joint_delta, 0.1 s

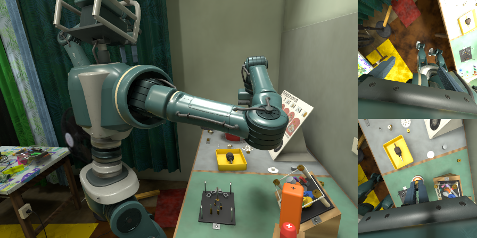R joints 59 66 -42 112 -96 100 6, 437 -319 274, 17 12 -98, 56 -83 0, 8. L joints 6 131 41 114 -31 104 -133, 247 251 523, 0 0 -100, 0 -100 0, 110. Torso joints 470. Base. Camera -244 -739 541, 58 75 -30, 77 -63 -8

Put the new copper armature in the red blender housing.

R499503502503501498497492 L501499499500499500500500 B538533505
